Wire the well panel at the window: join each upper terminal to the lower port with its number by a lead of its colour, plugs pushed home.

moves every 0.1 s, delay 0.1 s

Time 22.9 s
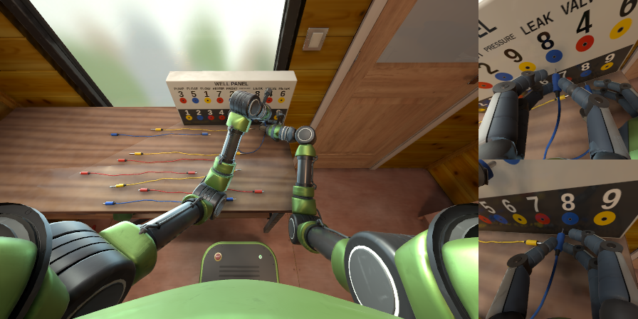C557 R531641399473547584596512525010t500491646i512524647m488512647e555649276 L517615399500555584589538475010t500509645i512476646m488487648e470633297 E500556

L499500500
R499500499
hold
hold
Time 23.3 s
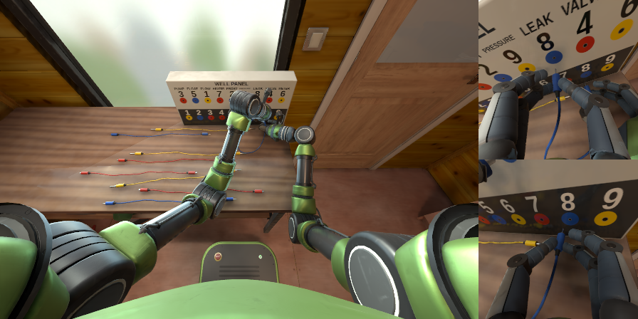C557 R531641400473547584596512525010t500491646i512524647m488512647e555648277 L517615400500555584589538475010t500509645i512476646m488487648e470632298 E500556

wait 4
R499499499 L498499499
R498499499
hold
hold
hold
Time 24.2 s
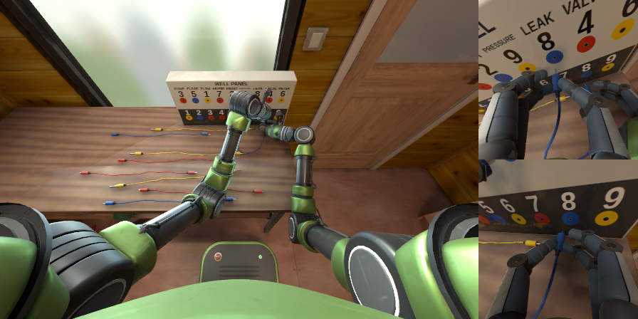C557 R530641400473547584596512525010t500491646i512524647m488512647e555648277 L517615400500555584589538475010t500509645i512476646m488487648e470633298 E500556

hold
R506495504 L504495504499494500500
R511492509500499500500 L508491509499489500500
R511492512 L509490512499489500500
R507494512 L506494512
